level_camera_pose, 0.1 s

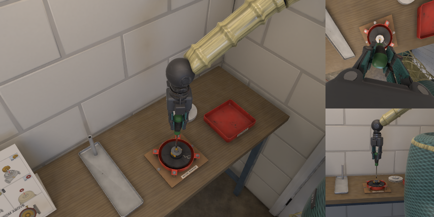R 52 786 621, 1 100 0, 100 -1 5, 27. Base. Camera 1042, 0 76 65, 100 0 0
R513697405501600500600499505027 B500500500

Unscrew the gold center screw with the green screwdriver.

R513697405501600500600499505017
